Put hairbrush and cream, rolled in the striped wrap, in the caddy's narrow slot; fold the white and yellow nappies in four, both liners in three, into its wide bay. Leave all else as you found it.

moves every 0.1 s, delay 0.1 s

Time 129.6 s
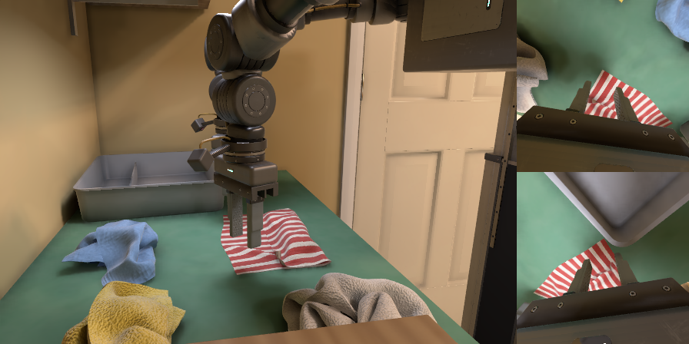C513 R481558450500600500529500596042e498458499 L491560388500600500440500580042e525460348

R496505502500518500500 L498504499500483501503
R496505501500518501500 L498504499500483500500
R496508501500514501500 L498505499500486500500
R498512501500507500500 L499508499500490500500
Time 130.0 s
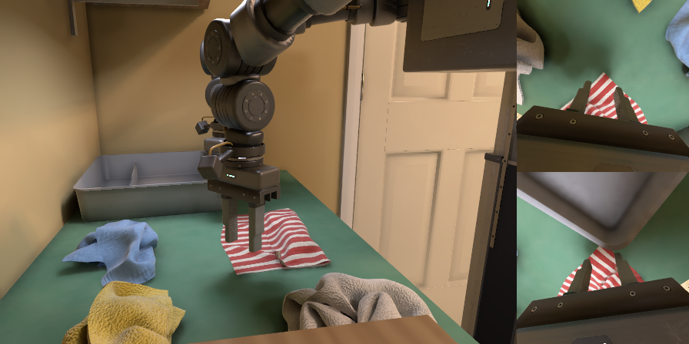C513 R479561450499600500554500584042e499462500 L490562387500600500421500562045e525463348

R499515501 L500512499
R500515501 L500515500500498500500
R500516501 L500516500
R500516501 L500516500
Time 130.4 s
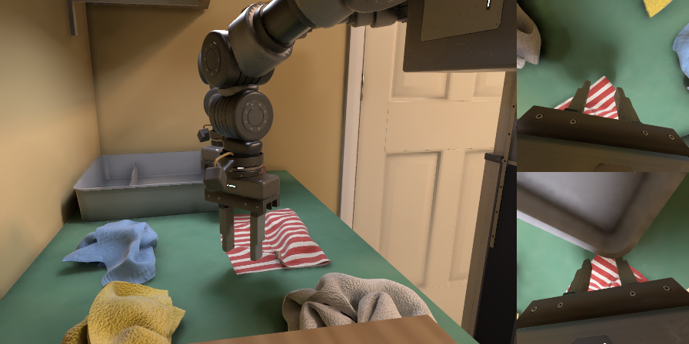C513 R479566450500600500557500582042e499466499 L490566387500600500418500557045e526466348

R500515501 L500514500
R500512501 L500511500
R500507501 L500507500
hold
